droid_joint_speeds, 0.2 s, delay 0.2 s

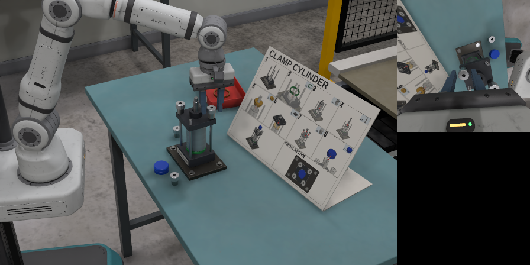R joints 13 15 91 0 74 71, 552 -115 191, 0 0 -100, -99 -11 0, 35. Torso joints 390. Camera 336 -1386 1027, 12 81 -58, 99 -14 0

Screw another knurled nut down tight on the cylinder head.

[0.01, -0.03, 0.03, 0.01, -0.03, -2.24, 0.68, 0.000]
